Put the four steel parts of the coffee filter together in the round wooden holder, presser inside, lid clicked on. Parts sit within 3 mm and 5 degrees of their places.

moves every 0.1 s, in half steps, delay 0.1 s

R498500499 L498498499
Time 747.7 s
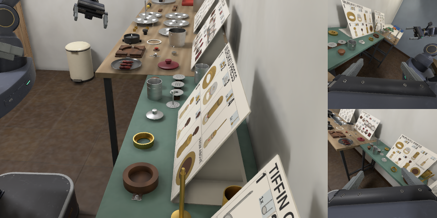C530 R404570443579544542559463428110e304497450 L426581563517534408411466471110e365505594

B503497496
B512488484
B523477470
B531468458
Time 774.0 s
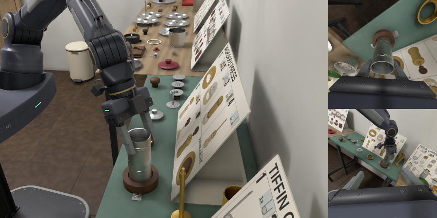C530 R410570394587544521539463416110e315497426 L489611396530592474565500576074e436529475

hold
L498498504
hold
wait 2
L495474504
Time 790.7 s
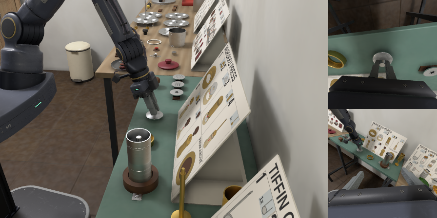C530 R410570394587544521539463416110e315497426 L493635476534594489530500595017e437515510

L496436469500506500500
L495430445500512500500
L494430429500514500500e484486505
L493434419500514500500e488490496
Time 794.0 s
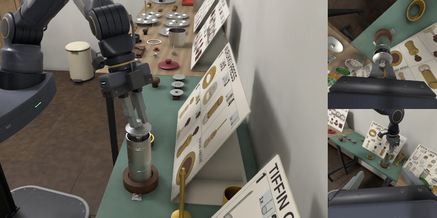C530 R410570394587544521539463416110e315497426 L487597397525593474573500569017e435525479

L499516502
L499512502
L499508502
hold
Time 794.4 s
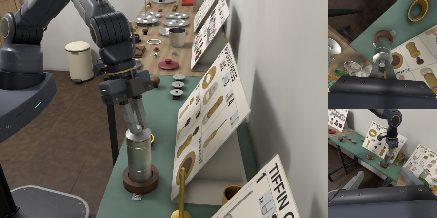C530 R410570394587544521539463416110e315497426 L487600397525593474573500569017e436526479

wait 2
L498508504
L498512504
L498516504
L498518504
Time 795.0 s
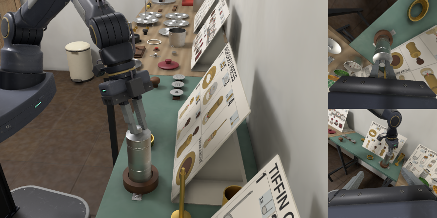C530 R409570394587544521539463416110e315496425 L487600397525593474573500569017e436526479

L498518504
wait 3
L498510504
L498502504
L498494504
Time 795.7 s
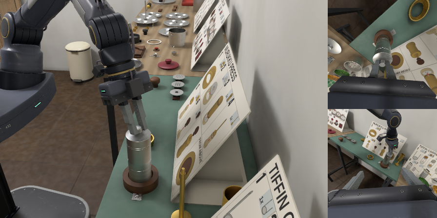C530 R409571394587544521539463416110e315497426 L487600397525593473573500569017e436526479

L498488504
hold
hold
hold
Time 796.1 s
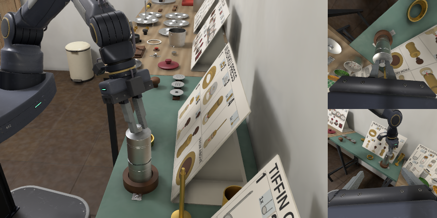C530 R410570394587544521539463416110e315497426 L487599397525593474573500569017e436526479

L499496502
hold
L499502502
L499506502
hold
L499502502500500500533
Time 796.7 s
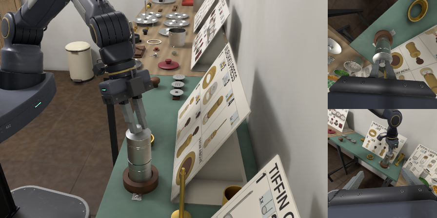C530 R410570394587544521539463416110e315497426 L487600397525593474573500569017e436526479

hold
hold
hold
hold
